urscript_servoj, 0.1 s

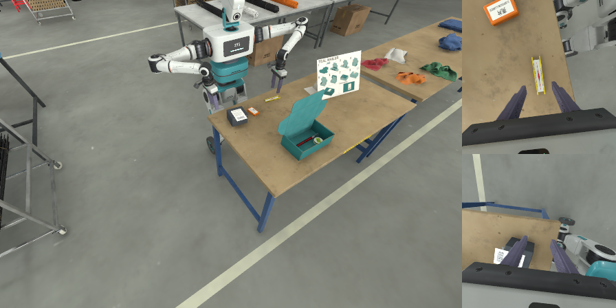R joints 102 79 -99 128 -81 85 -42, 340 -292 926, 0 14 -99, -100 -1 0, 62. L joints 114 57 -124 129 -88 71 -29, 346 233 875, 0 -1 -100, -99 11 0, 68. Torso joints 338. Base. Camera 1321 -732 1721, -54 31 -78, 51 86 -1
servoj([1.7855, 1.3707, -1.7298, 2.2326, -1.4122, 1.4831, -0.7276]) # right
rq_move(131) # right
servoj([1.9934, 0.9974, -2.1608, 2.2549, -1.5295, 1.2472, -0.5026]) # left
rq_move(120) # left
set_torso([0.338])
set_base([0.000, 0.000, 0.0000])

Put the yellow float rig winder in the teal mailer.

servoj([1.7859, 1.3717, -1.7295, 2.2333, -1.4111, 1.4825, -0.7279]) # right
servoj([1.9710, 0.9617, -2.1580, 2.2489, -1.5461, 1.2300, -0.4845]) # left
rq_move(115) # left
set_base([0.000, 0.000, 0.0002])
